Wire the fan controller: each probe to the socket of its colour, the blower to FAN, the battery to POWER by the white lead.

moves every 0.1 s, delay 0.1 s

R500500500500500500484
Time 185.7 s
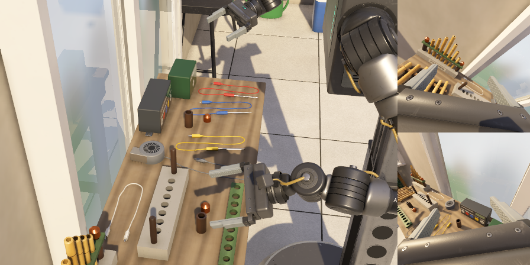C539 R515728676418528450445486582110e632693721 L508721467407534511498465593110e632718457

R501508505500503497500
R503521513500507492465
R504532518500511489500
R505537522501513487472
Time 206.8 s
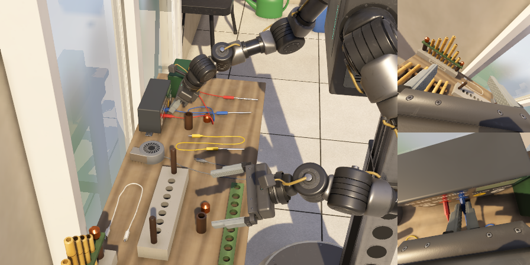C539 R475799658449585508514499599011e574732674 L509721466407534511498464593110e632718457

hold
hold
L495501501
R484500503
hold
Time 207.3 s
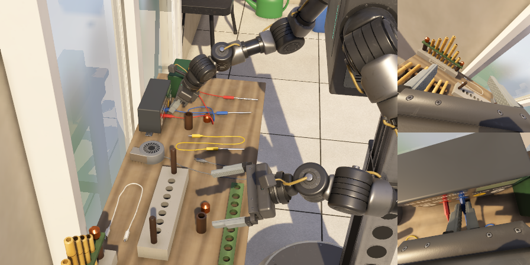C539 R475799658449586508514499599011e573732674 L509720466407534511498464593110e632718457

hold
hold
R489500502
R494499501
R499500500
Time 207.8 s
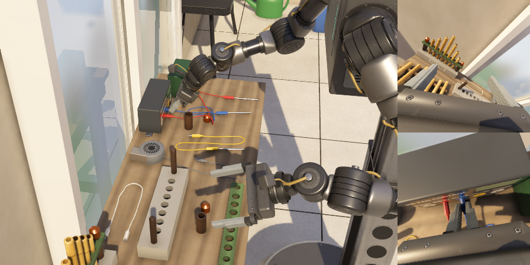C539 R475799658448585508515499599011e574732674 L509721466407534511498464593110e632718457

R504500499
hold
R504500498
R504500499
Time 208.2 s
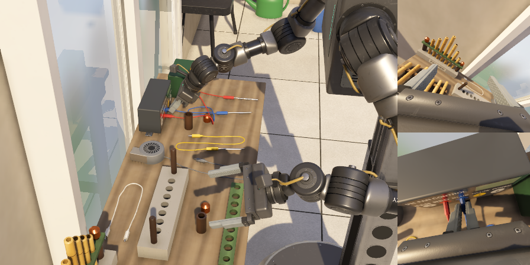C539 R475799658446584508515500599011e576732676 L508721467407534511498465593110e632718457

L501500500
R504500499500500499514
R503500500
R503498499
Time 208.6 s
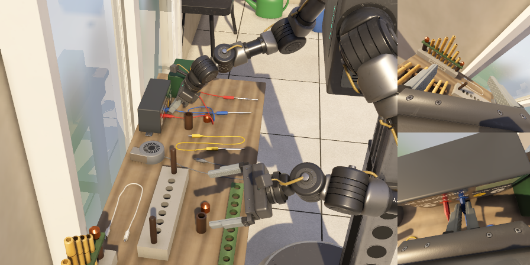C539 R475799658446584508515500599012e576732676 L508721467407534511498465593110e632718457

R506487497
R513478493
R523474485500498500500e523506505 L500500500
R530475475500495501500e528507503
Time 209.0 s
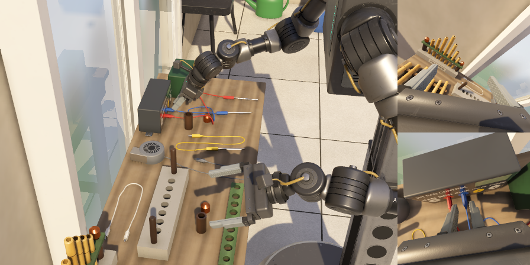C539 R479793656446584508515500599025e579733677 L508721467407534511498465593110e632719457

R535483466500494501500e528506503
R536493462500494501500e524504504
R535505461500494501500e520502505
R532512463500494501500e515501505
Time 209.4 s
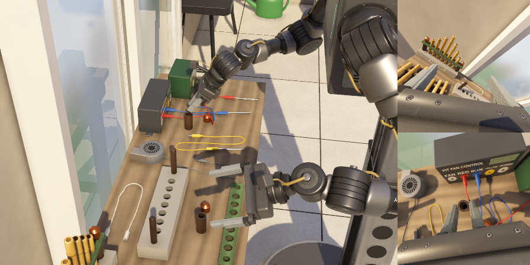C539 R494787642444583504506500600025e590735679 L508721467407534511498464593110e632718457

R526516470500494501500e509500503
R520517477500495501500e506501501
R512511487
R504504496
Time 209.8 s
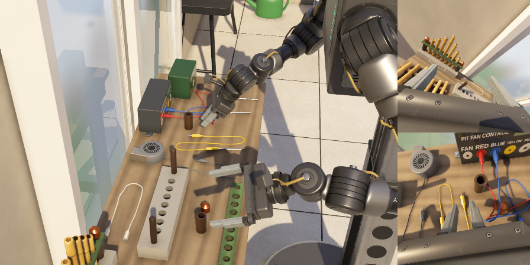C539 R505794631443582499499500600025e595735680 L508721467407534511498465593110e632718457

hold
hold
hold
R495511500
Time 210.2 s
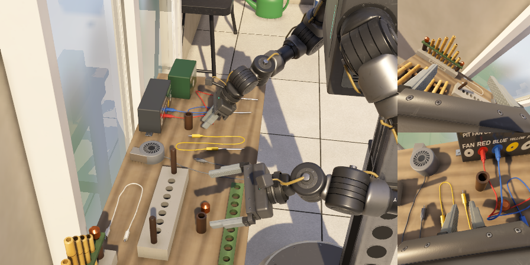C539 R505794630443582499499500600025e595735680 L508721467407534511498465593110e632718457

R490522499
R486525499
R486522500500501500500
R489517500
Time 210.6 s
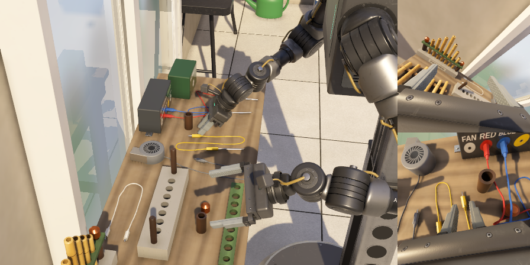C539 R500802630443582500499500600025e592736677 L508721467407534511498465593110e632718457

R493511500
R497505500
R499501500
hold
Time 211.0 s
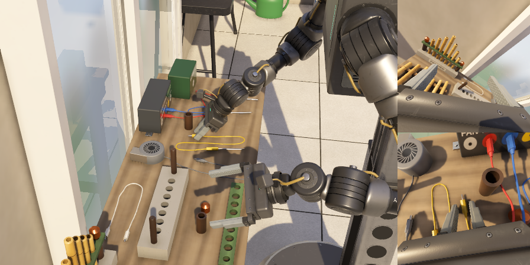C539 R498806630443582500500500600025e589737674 L508721467407534511498465593110e632718457

R500500500500500500475
hold
hold
hold
hold
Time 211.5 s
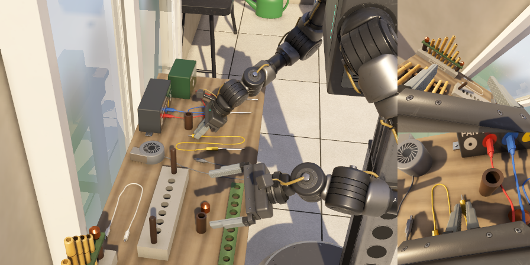C539 R498806630443582500500500600011e589737674 L508721467407534511498465593110e632718457

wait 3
R501488501
R502475502
R502464504500501500500e507497510
R503459508500503500500e509497510
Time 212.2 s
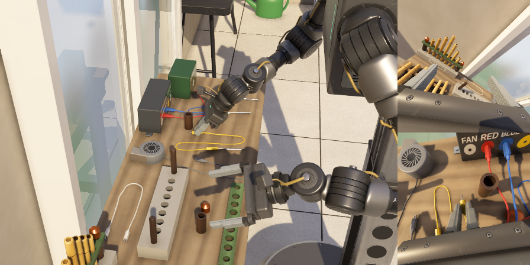C539 R498801630443582500500500600011e589736676 L508721467407534511498465593110e632718457

R502459519500504500500e511496512
R500466532500504500500e513496512
R496480543500504500500e513497511
R491492548500505500500e508497510
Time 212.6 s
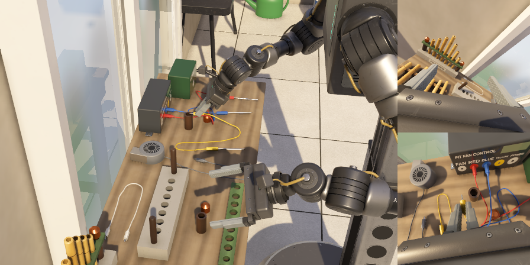C539 R499785638443582503505500600011e594735681 L508721467407534511498464593110e632718458

R484504547500505500500e499496509
R478511544500505500500e490495507
R474518536500504500500e484495503
R474523528500503500500e480496499
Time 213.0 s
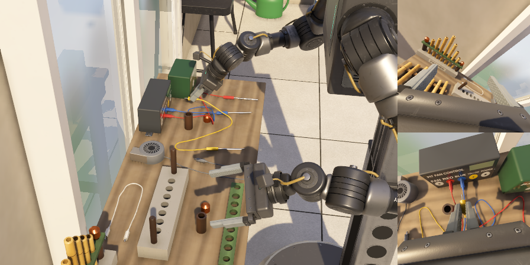C539 R492785658443582506512500599011e594733684 L508721467407534511498465593110e632718457

R477524519e480498496
R482523512501501501500
R487519506
R492513502
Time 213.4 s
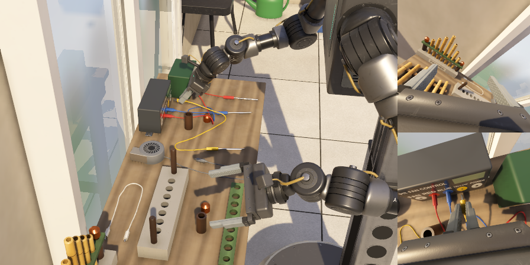C539 R482796667443582509515500599011e585732682 L508721467407534511498465593110e632718457

R496506500
hold
hold
hold
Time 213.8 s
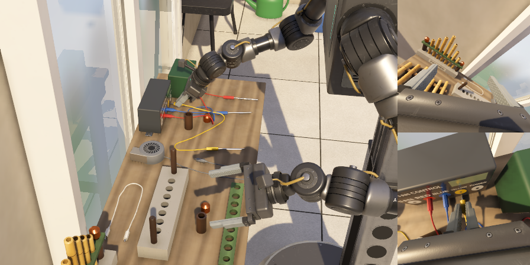C539 R480799667443582509515500599011e583732681 L508721467407534511498465593110e632718457

R499500500
R497501500
R495501500
R495500501
R495500501
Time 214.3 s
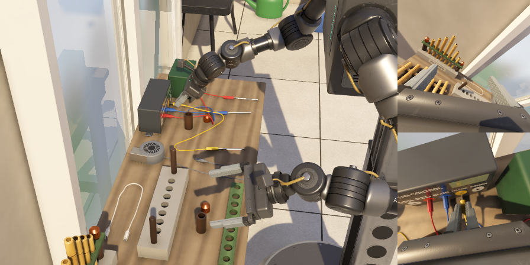C539 R479799667443582509515500599011e582732681 L508721467407534511498465593110e632718457

R494500501
R494500501
R493500501
R493500501
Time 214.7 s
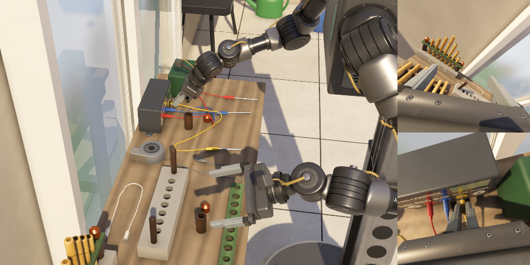C539 R477799667443582509515500599011e580731680 L508721467407534511498465593110e632718457

R493500501500500501500
R491500501500500502500
R489500502
R488499502500500503500
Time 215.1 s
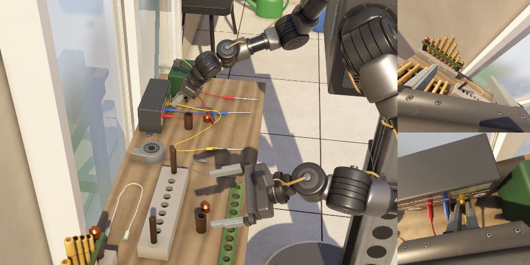C539 R476799668443582509514500599011e579731680 L509721467407534511498464593110e632719457

R489499502
R488499502
hold
hold
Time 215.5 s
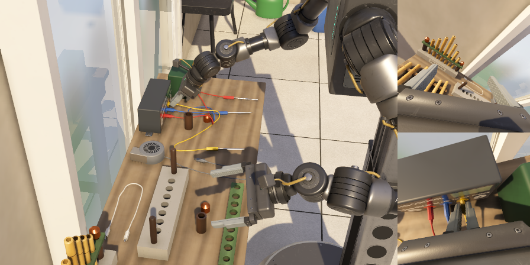C539 R475799668443581509514500599011e577731680 L509721467407534511498464593110e632719457

R492499502500501502500
R496499501500501501500
R500500500
R504500499499500500500
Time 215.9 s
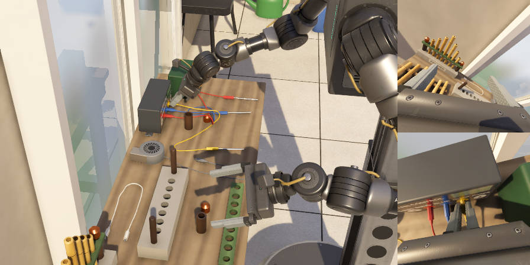C539 R475799668443582509515499599011e578731680 L508721467407534511498465593110e632719457

hold
hold
R504500499
hold
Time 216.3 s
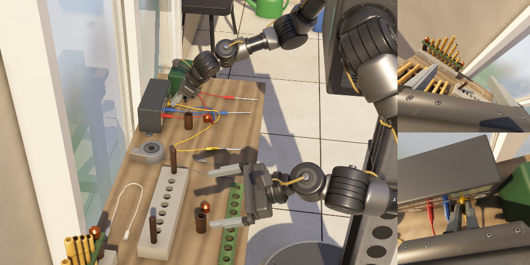C539 R475799668443582508515500599011e578731680 L508721467407534511498465593110e632718457

R504500499500500500514
R503500499
R502498499
R507487498e507501502
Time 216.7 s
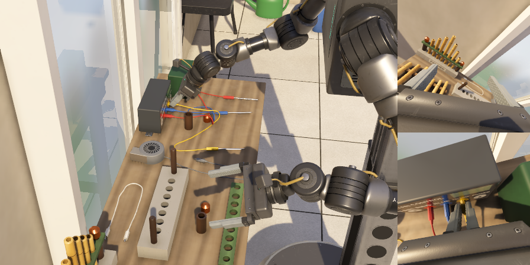C539 R475799668442581508515500599011e579731680 L508721467407534511498465593110e632718457

R513475495e515502506
R519465486e519503506
R525460474500501500500
R525477463500502499500
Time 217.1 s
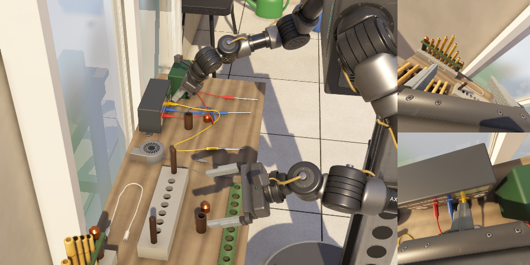C539 R478792666443582508515500599005e583732682 L507721467407535511498465594110e632718457

R519492455500503499500
R516501452500503499500
R516501452500503499500
R519500451500503499500
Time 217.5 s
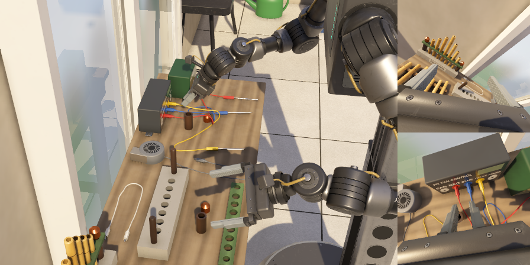C539 R488786648444582511519500598025e587734679 L508721467407534511498464593110e632718457

R521499450500503499500
R519499451
R517501452499502499500
R518503452499503499500
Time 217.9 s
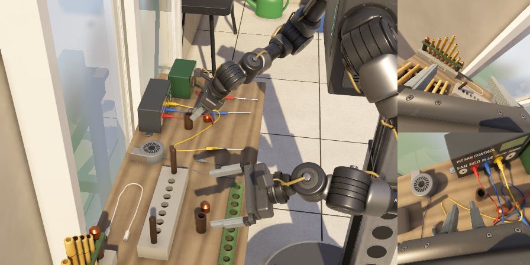C539 R496785628445583513522500597025e580733676 L509721467407534511498464593110e632718457

R519505452500503499500
R519510453500502499500
R518515454500502499500
R515517464500502499500
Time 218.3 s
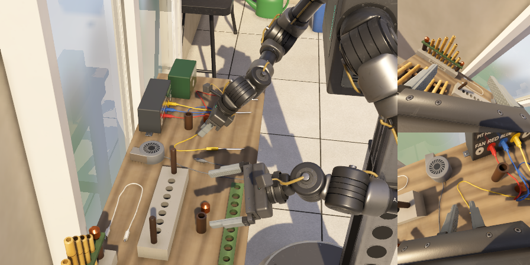C539 R504788608447583514526500596025e567731668 L508721467407534511498465593110e632718457

R511516473
R506510486
R502504495
hold
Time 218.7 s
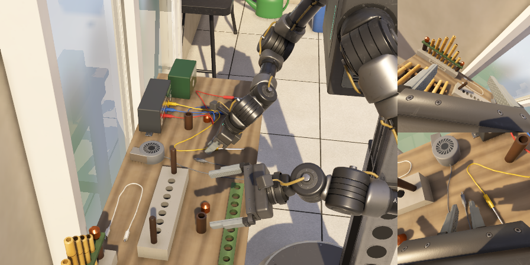C539 R509794596447584516528500596025e563732658 L508721466407534511498464593110e632718457

hold
R495511501e509506494
R490522502
R489525504
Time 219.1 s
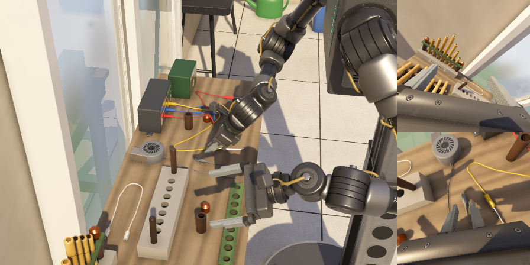C539 R508796596448584515528500596025e565733657 L508721467407534511498465593110e632718457

R488522504500499500500
R491517503
R493512503
R497506501
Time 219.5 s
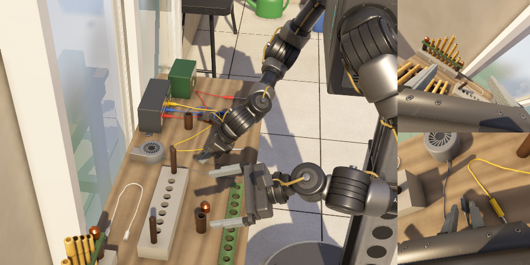C539 R503805597448584515528500596025e568735652 L508721467407534511498465593110e632718457

hold
hold
R500499500500500500475
hold
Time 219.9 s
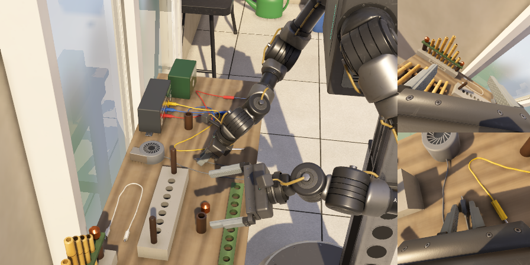C539 R502807597448584515527500596025e569736652 L508721467407534511498465593110e632718457

hold
hold
hold
hold
R499488503
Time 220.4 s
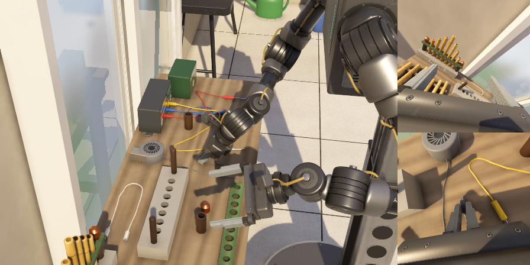C539 R502806597448584515527500596011e569736652 L508721467407534511498465593110e632718457

R497475508
R491468517500498500500
R485469526500497500500
R478478535500496500500
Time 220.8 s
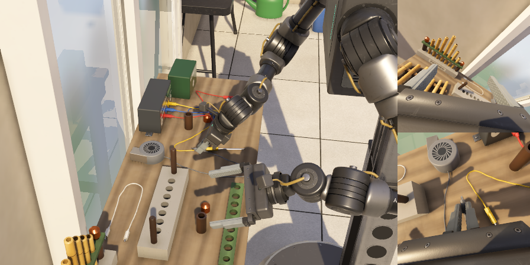C539 R499794604447584514525500597011e568734661 L508721467407534511498464593110e632718457

R475489542500496500500
R473496545500496500500e518504514
R472499545500496500500
R473504543500495501500
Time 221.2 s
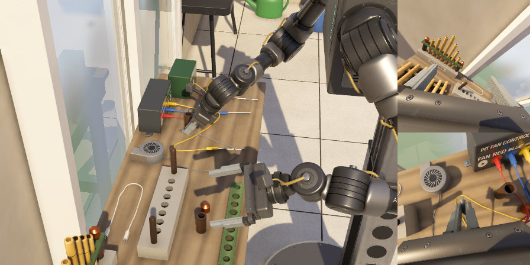C539 R489792620447584511520500598011e573734666 L508721467407534511498465593110e632718457

R474508540500496501500
R477512534
R481514526500499500500
R487513517
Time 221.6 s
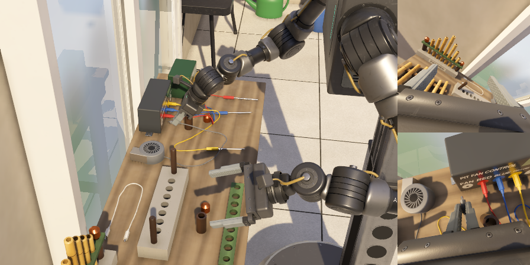C539 R478796635446584508515500599011e573734669 L508721467407534511498465593110e632718457

R492509511
hold
R499501501
hold
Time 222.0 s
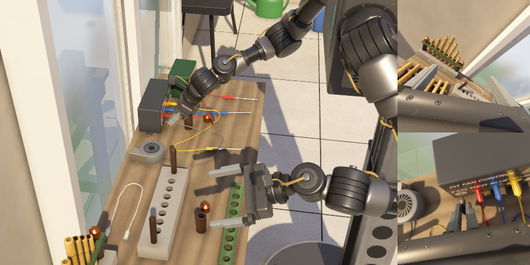C539 R475799639446584508515500599011e571732669 L508721467407534511498465593110e632718457

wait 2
R499500500
R497500500
R495500501
R495500501
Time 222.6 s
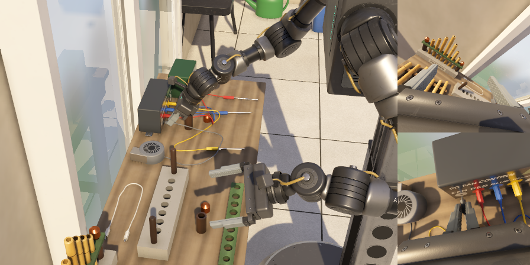C539 R474799639446584508515500599011e570732669 L508721467407534511498465593110e632719457

R495500501
R496499500
R494499501
R492499501500500502500
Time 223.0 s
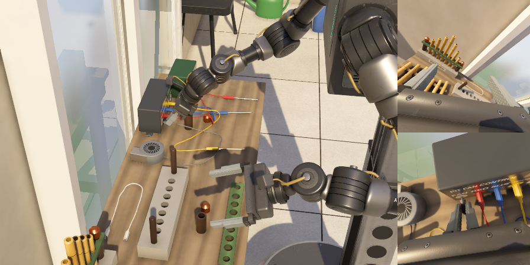C539 R473799639447584508515500599011e569732668 L508721467407534511498465593110e632719457

R491499502
R490499502
R490499502500500502500
R488499503500500503500
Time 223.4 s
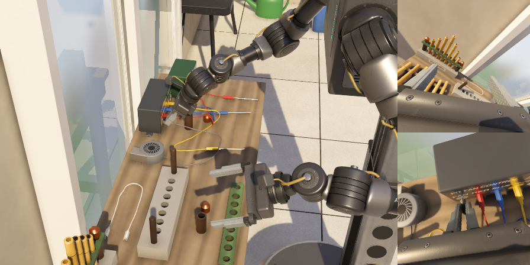C539 R472799639447584508515500599011e568731668 L509721467407534511498464593110e632718457

hold
hold
hold
R488499503
R486499503500501503500
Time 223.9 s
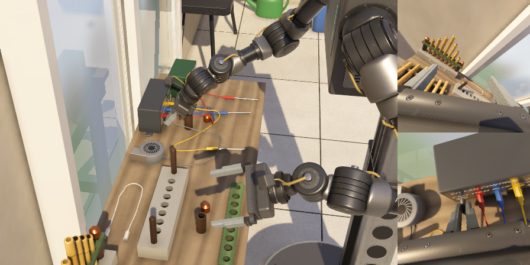C539 R472799639446584508514500599011e568731668 L509721467407534511498464593110e632719457

R485498503500501504500
R486499503
hold
hold
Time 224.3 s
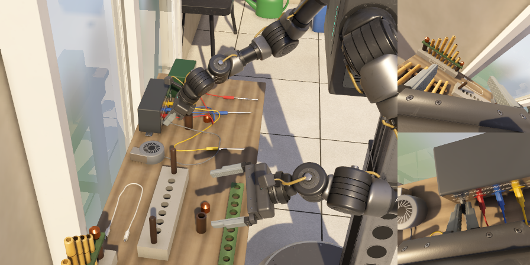C539 R471799640446584508515499599011e567731668 L509721467407534511498464593110e632718457

hold
R491499502500500502500
R496499501499500501500e503502499
R500499500
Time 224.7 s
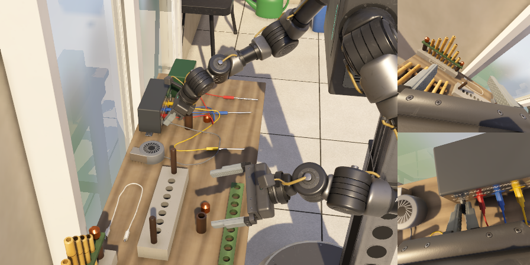C539 R471799640446584508514500599011e567731668 L509721467407534511498464593110e632719457

R504499500500501500500
R504499499
R504499499
hold
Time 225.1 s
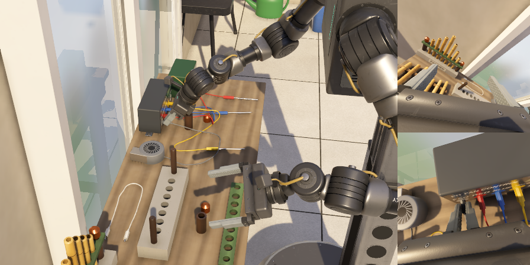C539 R471799640446584508515500599011e568732668 L508721467407535511498465593110e632718457

hold
R503499500500499499514 L498506492501493498488
R502498500 L496512484503485495476
R506489500 L496516481504482494500
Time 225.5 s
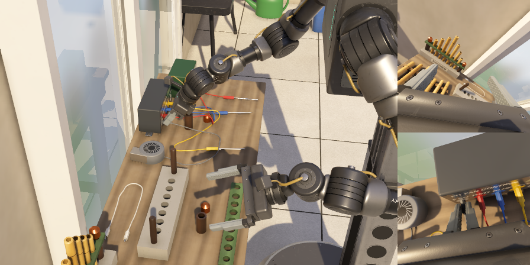C539 R471799640446584508515500599011e568732668 L507723464407536505491464593106e631719458

R512477502500500500500 L499517482504482494475
R518469507500500501500 L502519484504482493500
R522465511500500502500 L504519486504482492488
R524465516501500504500e529502521 L507520487504483492500
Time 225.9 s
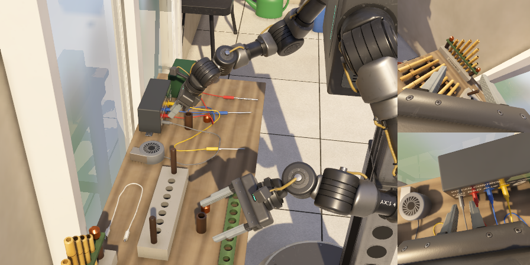C539 R477789641445583508515500599025e573732672 L507730457412545484463460584067e627726464

R525466521501499505500 L510522488505484491488
R526468524501499505500 L513522489505484491500
R526468526501499505500 L516522491505483490488
R525470525501500505500 L518522494505484490500
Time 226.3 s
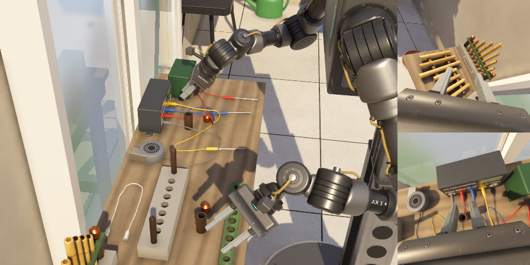C539 R488774650439579508513500599025e586732683 L512740452425558468440461569043e625730470

R523473524500500504500 L519521495504485490488
R517481517500500503500 L515518497503489491500e499490480
R510488510 L510512498503492494500e500474456
R506492506501500501500 L509509498502494495500e498456435
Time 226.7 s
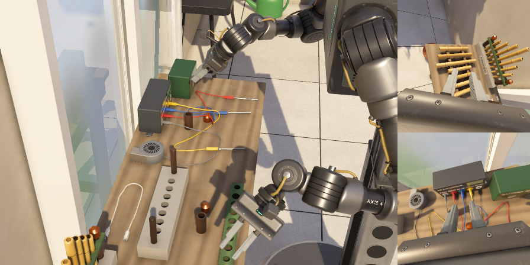C539 R496765659435576508513500599025e597730690 L519747451440569458423466554026e624730469

R506493505501499501500e508499503 L507509500502495496500e489442424
R506493506 L509510501502495496497e478433425
R503496504500500501500 L514512502503493494500e475450449
R501499503 L518513502503492492500e488485484
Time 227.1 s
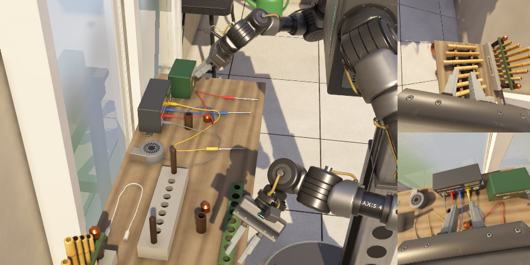C539 R498761661434575509513500599025e600730692 L522751450448573456417469546023e620708440

L520514502503491492500e501513509
L522515503504489491500e506523518
L525515504504488490500e505521518
L521513504503490492500
